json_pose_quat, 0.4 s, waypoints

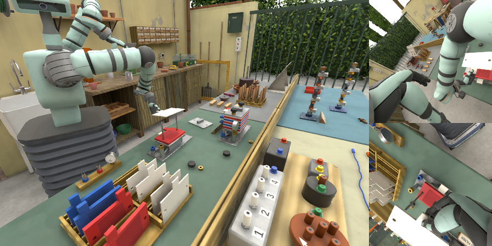R 403 -188 193, 18 -98 6, -2 -7 -100, 0, tips 13 33 104, 19 45 105, 4 45 106. L 283 -46 452, -1 1 -100, -100 -3 1, 81, tips 13 10 103, 18 -89 104, 3 -90 105. Base. Camera 106 -1010 537, 43 79 -44, 87 -49 -3
{"right": {"position": [0.403, -0.188, 0.193], "rotation": [0.057, -0.073, 0.681, -0.726], "gripper": 0.000, "thumb": [0.013, 0.033, 0.104], "index": [0.019, 0.045, 0.105], "middle": [0.004, 0.045, 0.106]}, "left": {"position": [0.283, -0.046, 0.452], "rotation": [0.001, -0.717, 0.697, 0.009], "gripper": 0.081, "thumb": [0.013, 0.010, 0.103], "index": [0.018, -0.089, 0.104], "middle": [0.003, -0.090, 0.105]}, "base": [0.000, 0.000, 0.000]}

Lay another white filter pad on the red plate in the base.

{"right": {"position": [0.402, -0.185, 0.177], "rotation": [0.080, -0.079, 0.735, -0.669], "thumb": [0.013, 0.043, 0.101], "index": [0.018, 0.040, 0.104], "middle": [0.004, 0.042, 0.104]}, "left": {"rotation": [0.001, -0.717, 0.697, 0.010]}}
